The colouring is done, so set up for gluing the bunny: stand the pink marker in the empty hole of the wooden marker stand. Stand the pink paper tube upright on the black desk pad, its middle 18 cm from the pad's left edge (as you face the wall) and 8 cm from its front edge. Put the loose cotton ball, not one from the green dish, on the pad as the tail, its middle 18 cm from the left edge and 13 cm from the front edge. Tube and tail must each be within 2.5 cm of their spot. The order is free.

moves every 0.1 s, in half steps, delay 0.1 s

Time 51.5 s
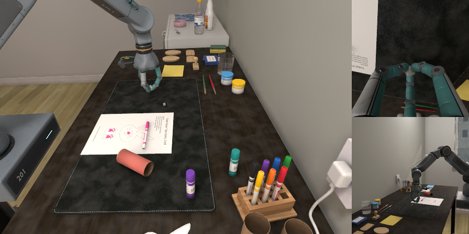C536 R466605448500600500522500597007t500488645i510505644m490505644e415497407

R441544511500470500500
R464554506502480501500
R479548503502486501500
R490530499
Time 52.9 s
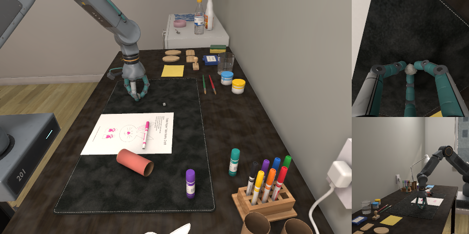C536 R453615451500600500500500600027t500477646i519511646m482510646e412498411

Rt500498500i503502500m496502500
Ri503501500
Rm497502500
hold
Rt500501500
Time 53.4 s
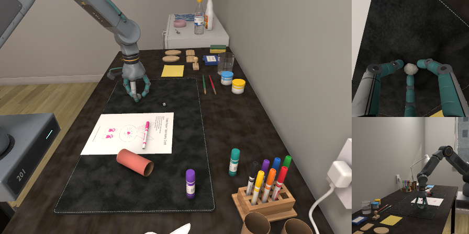C536 R453615451500600500500500600036t500475646i522513646m477513646e412498412

Rt500503499i497498499m503498499
Rt500508497i491495496m510494496
Rt500511496i485492494m515491494
Rt500497501i502502501m498501501
hold
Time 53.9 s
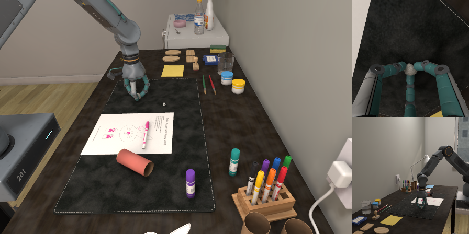C536 R453616451500600500500500600015t500483644i513507642m487508643e412498412

Ri510506504m490506504
Ri504502502m496502502
R500484497
R501464496497500500500
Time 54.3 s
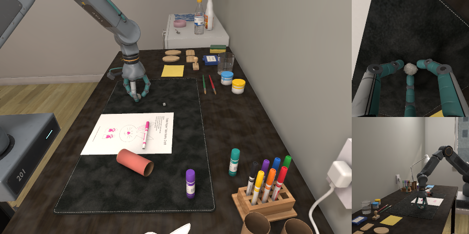C536 R453615451500600500500500600034t500475646i521513646m478512646e412498411

R508442478490500499500
R516426453479500500500
R527428424469500500500
R538440402460500501500
